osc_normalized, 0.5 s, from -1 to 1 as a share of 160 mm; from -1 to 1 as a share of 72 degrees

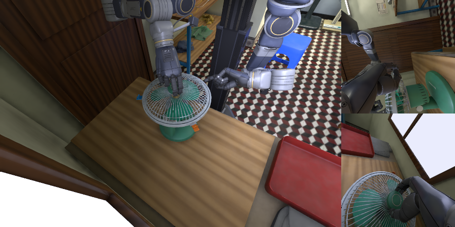R 465 0 280, 0 1 -100, 70 71 1, 46, tips 15 15 124, 24 76 125, 6 76 125, -10 43 56, -22 42 51. L 339 97 196, 70 -55 -46, 55 82 -15, 0, tips 32 -78 94, 29 -110 121, 5 -40 64, -10 -37 59, -22 -38 55. Base. Camera 788 240 686, -44 -38 -82, -56 82 -8

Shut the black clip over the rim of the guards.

[0.000, 0.000, 0.000, 0.000, 0.000, 0.000, 0.34, 0.000, 0.000, 0.000, 0.000, 0.000, 0.000, 0.000, 0.000, 0.000, 0.000, 0.000, 0.000, 0.000, 0.000, 0.000, -0.073, -0.247, -0.021, 0.000, 0.000, 0.000, 1.00, 0.000, 0.000, 0.000, 0.000, 0.000, 0.000, 0.000, 0.000, 0.000, 0.000, 0.000, 0.000, 0.000, 0.000, 0.000, 0.000, 0.000, 0.000]
